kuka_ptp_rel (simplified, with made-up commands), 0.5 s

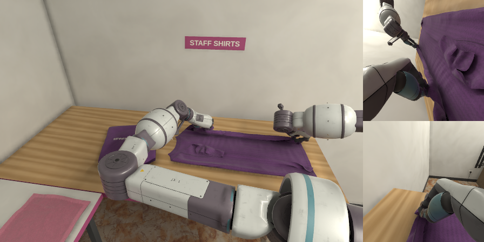R joints 134 4 -106 89 -119 107 -5, 818 112 852, 54 6 -84, 15 -99 3, 0, tips 19 52 153, 30 61 154, 4 63 154. L joints -28 87 62 99 131 -43 -111, 713 580 887, 71 7 -70, -14 99 -4, 0, tips 21 -53 153, 31 -69 157, 6 -56 152. Torso joints 275. Base. Camera -284 340 1573, 79 30 -54, 34 -94 -2

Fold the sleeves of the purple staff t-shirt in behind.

R: PTP_REL {A1 -0.80, A2 0.72, A3 -1.77, A4 5.01, A5 -3.78, A6 0.65, A7 6.76}
L: PTP_REL {A1 0.32, A2 -5.76, A3 -2.71, A4 5.40, A5 0.30, A6 4.55, A7 -5.82}
L: SET_thumb({thumb_x 0.2, thumb_y -0.2, thumb_z -1.0})
